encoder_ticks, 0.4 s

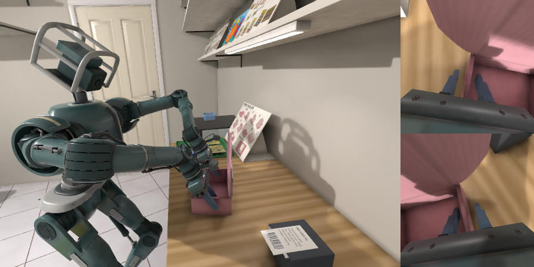R joints 100 32 -115 105 -119 61 -97, 539 -113 57, 51 2 -86, 3 -100 -1, 35. L joints 103 28 -117 105 -117 63 -90, 532 105 59, 50 3 -87, 4 -100 -1, 38. Torso joints 326. Base. Camera 591 -708 500, -14 94 -30, 99 14 -5
3186,2409,745,3242,692,2743,949,35,3216,2365,717,3239,719,2769,1019,38,326,0,0,2048

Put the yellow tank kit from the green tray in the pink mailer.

3267,2571,821,3265,1049,2827,632,35,3279,2424,787,3193,1051,2891,891,67,325,0,0,2048
